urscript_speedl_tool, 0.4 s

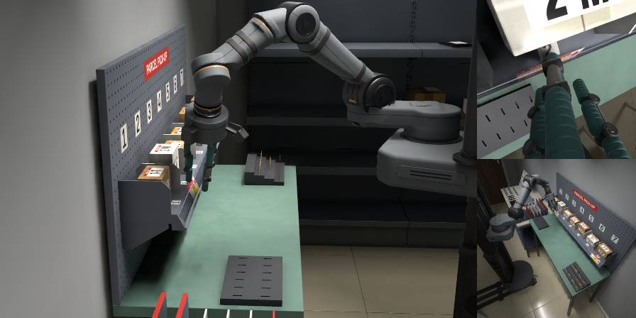R -96 492 1483, -11 93 35, -39 -36 84, 43. Camera 706, 0 29 96, 100 1 0

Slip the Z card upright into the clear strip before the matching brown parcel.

speedl(in_tool([-0.133, 0.132, 0.020, 0.23, -0.14, -0.02]), a=5)
rq_move(212)
